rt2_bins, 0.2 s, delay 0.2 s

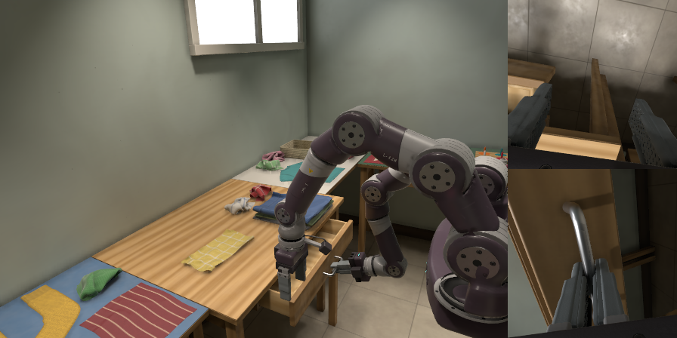R 481 -209 703, 94 1 -34, -34 -1 -94, 10. L 462 167 890, 0 0 -100, -1 100 0, 80. Base. Camera 103 840 1485, 54 -78 -32, -84 -54 -7

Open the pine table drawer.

0 127 128 128 128 127 128 255 127 128 128 128 128 128 38 88 127 128
